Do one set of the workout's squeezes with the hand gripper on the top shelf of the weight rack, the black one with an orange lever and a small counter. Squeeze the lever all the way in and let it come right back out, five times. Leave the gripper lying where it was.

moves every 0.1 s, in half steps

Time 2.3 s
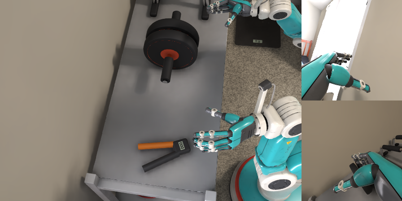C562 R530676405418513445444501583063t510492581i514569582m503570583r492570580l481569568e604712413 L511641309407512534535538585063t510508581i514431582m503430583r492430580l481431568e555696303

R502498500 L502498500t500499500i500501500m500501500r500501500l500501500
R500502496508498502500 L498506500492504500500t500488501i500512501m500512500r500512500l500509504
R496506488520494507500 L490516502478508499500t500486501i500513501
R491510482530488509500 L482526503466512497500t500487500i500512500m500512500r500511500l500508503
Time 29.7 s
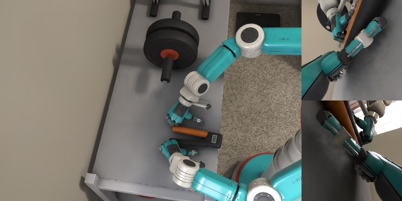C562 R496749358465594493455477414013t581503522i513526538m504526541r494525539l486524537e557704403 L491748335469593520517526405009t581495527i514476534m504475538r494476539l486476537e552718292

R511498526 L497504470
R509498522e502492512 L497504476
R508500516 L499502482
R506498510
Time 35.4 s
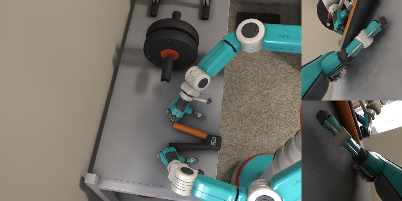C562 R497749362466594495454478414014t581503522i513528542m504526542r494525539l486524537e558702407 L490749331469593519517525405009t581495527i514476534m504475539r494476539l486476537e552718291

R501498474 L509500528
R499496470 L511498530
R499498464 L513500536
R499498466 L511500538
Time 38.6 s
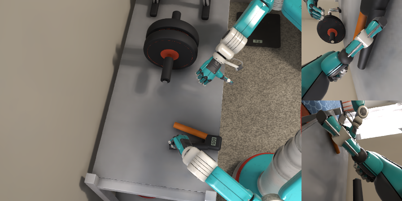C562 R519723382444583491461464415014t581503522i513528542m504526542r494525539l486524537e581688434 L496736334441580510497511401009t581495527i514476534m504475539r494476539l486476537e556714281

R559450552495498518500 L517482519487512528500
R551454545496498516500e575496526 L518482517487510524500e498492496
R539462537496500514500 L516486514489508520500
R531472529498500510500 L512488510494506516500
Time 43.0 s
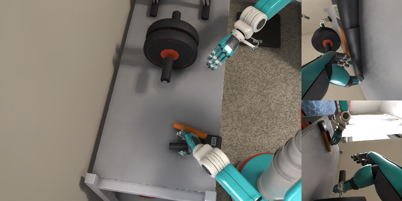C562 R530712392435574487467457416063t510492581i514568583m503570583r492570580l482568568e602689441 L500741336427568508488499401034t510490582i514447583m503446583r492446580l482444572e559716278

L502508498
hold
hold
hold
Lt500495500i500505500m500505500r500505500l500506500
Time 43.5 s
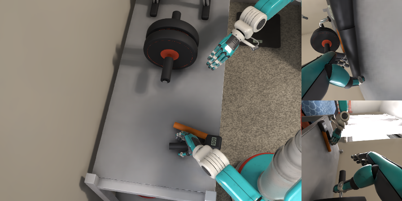C562 R530712392435574487467457416063t510492581i514568583m503570583r492570580l482568568e602689441 L500742336427568508488499401035t510492582i514447583m503446583r492446580l482445572e560717279

hold
Lt500495500i500505500m500505500r500505500l500506500
Lt500496500i500506500m500505500r500505500l500505500
Lt500496500i500506500m500505500r500505500l500505500
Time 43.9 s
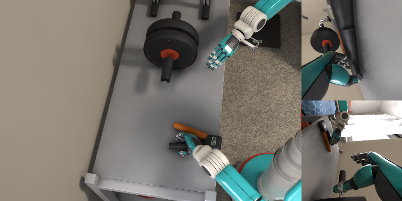C562 R530712392435574487467457416063t510492581i514568583m503570583r492570580l482568568e602689441 L500742336427568508488499401023t510486582i514454583m503453583r492453580l482453572e560717279

Lt500496500i500506500m500505500r500505500l500505500
Lt500496500i500507500m500505500r500505500l500505500
Lt499500500i500502500m500505500r500505500l500505500
Lt500495499i500504499m500501500r500506500l500505500
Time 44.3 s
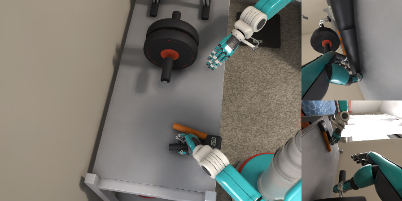C562 R530712393434574487467457416063t510492581i514568583m503570583r492570580l482568568e602689441 L500742336427568508488499401019t510486583i514457584m503457583r492459580l482459572e560717279

Lt501486496i500508497m500502498r500505500
Lt502478493i500512496m500503498
Lt502477491i499513495m500505497
Lt502478492i499514495m500507498r500501500l500501500
L504500500r500504498
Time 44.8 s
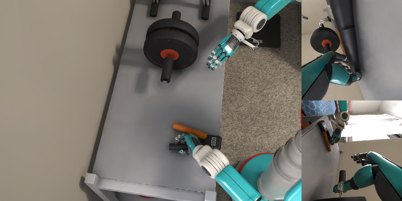C562 R530712392435574487467457416063t510492581i514568583m503570583r492570580l482568568e602689441 L500742336427568508488499401016t510483582i514457583m503457583r492462581l482462572e560717279

L500500498500498500500l500501500
L496500496500494500500
L488500492500490500500
L482500487500486500500
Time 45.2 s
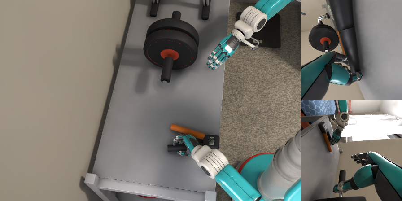C562 R530712393434574487467457416063t510492581i514568583m503570583r492570580l482568568e602689441 L498742335427568505493500400016t510483582i514458583m503457583r491464580l482462572e559717279

L476500483500482500500
L475500481500480500500r501502499
L471500479500478500500
L469500477500476500500
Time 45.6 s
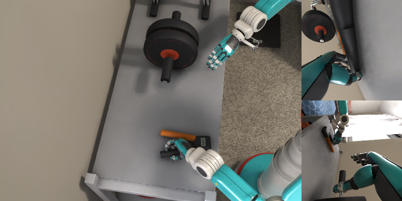C562 R530712393434574487467457416063t510492581i514568583m503570583r492570580l482568568e602689441 L492742331427568494508499400016t510483582i514458583m503457583r492463580l482462572e558717281

L469500477500474500500
L469500477500472500500
L469500477500474500500
L471500479500476500500
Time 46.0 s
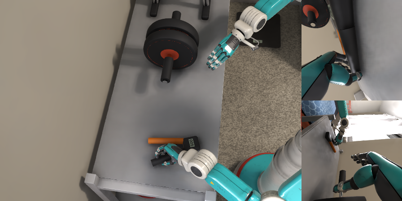C562 R530712393435574487467457416063t510492581i514568583m503570583r492570580l482568568e602689441 L485742326430568480527499404016t510483582i514458583m503457583r492463580l482462572e556718284

L474500483500478500500
L478500483500480500500
L482500485500484500500
L486500490500488500500
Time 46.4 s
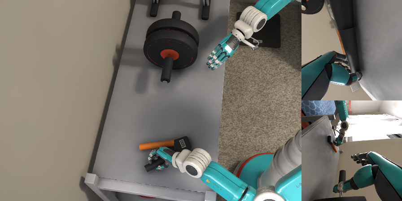C562 R530712393434574487467457416063t510492581i514568583m503570583r492570580l482568568e602689441 L480742323433568471539499408016t510483582i514458583m503457583r492463580l482462572e554719287

L492500494500492500500
L498500496
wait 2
L502498498t500488497i499507498m500503499r500501500
Lt500501500i500501500m500501500r500501500
L502496498t500502500i500498500m500498500r500498500l500498500
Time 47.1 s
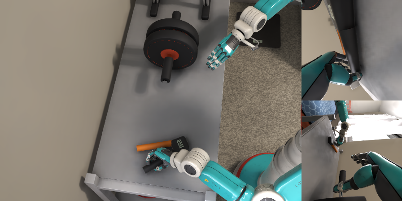C562 R530712393435574487467457416063t510492581i514568583m503570583r492570580l482568568e602689441 L479742323434568469542499409017t510484582i514457583m503457583r492463580l482462572e554719288

L504492498t500504500i500496500m500496500r500496500l500495500
L504484498t500508499i500488499m500490499r500488500l499487501
L506476498t500520499i500477498m500482500r500477501l500478499
L516460498t500521499i500479499m500478500r500476501l500476496
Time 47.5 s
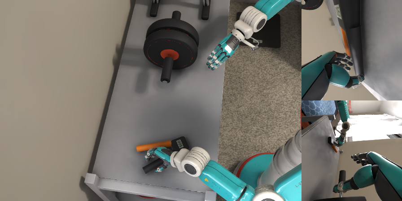C562 R530712393434574487467457416063t510492581i514568583m503570583r492570580l482568568e602689442 L480739323434568469542499409038t510493582i514445583m503447583r492451581l481449573e554718287

L530446497t500515499l500484496
L544432491t500506499i500495499r500489499l501491496
L554424486r500493499
L559422482
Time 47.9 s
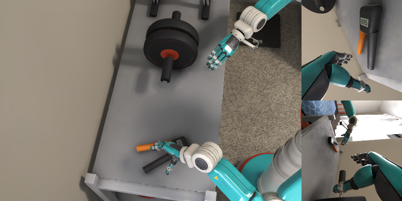C562 R530712393434574487467457416063t510492581i514568583m503570583r492570580l482568568e602689442 L488726321434568469542499409063t510508581i514432583m503431583r491432581l482433568e556713281

L557426480l500498499
L549440481
L538454485
L522474491
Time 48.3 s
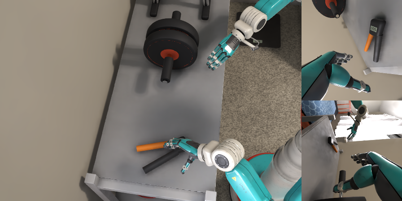C562 R530712392434574487467457416063t510492581i514568583m503570583r492570580l482568568e602689441 L498713317434568469542499409063t510508581i514433583m503430583r491430580l482431568e559708274

hold
hold
hold
L504498500
hold
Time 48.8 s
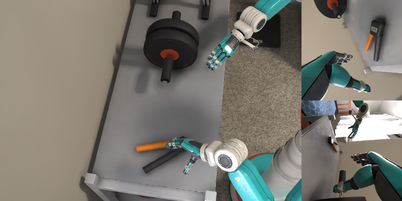C562 R530712392435574487467457416063t510492581i514568583m503570583r492570580l482568568e602689441 L499712317434569469542499409063t510508581i514433583m503430583r491430580l482431567e560707274

hold
L502500498
hold
hold
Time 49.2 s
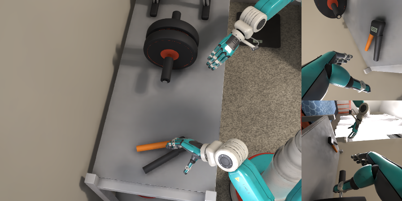C562 R530712392435574487467457416063t510492581i514568583m503570583r492570580l482568568e602689441 L499712317434568469542499409063t510508581i514433583m503430583r491430580l482431567e560707274

hold
hold
hold
hold
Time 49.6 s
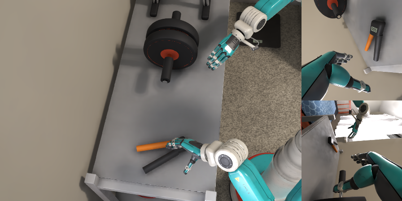C562 R530712392435574487467457416063t510492581i514568583m503570583r492570580l482568568e602689441 L499712317434568469542499409063t510508581i514433583m503430583r491430580l482431567e560707274

done
